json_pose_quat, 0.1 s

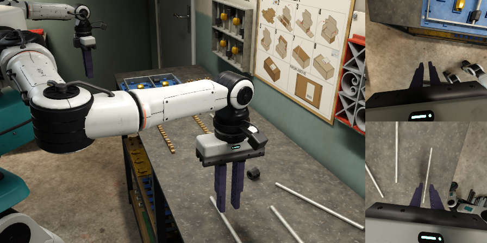R 175 -660 60, 0 0 -100, -77 64 0, 22. L 625 217 81, 0 0 -100, -42 -91 0, 17. Base. Camera -388 -918 552, 75 49 -43, 54 -84 -2
{"right": {"position": [0.175, -0.660, 0.060], "rotation": [0.000, -0.423, 0.906, 0.001], "gripper": 0.022}, "left": {"position": [0.625, 0.217, 0.081], "rotation": [0.001, -0.977, 0.213, 0.003], "gripper": 0.017}, "base": [0.000, 0.000, 0.000]}

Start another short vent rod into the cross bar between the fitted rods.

{"right": {"position": [0.176, -0.659, 0.060], "rotation": [0.000, -0.423, 0.906, -0.001]}}
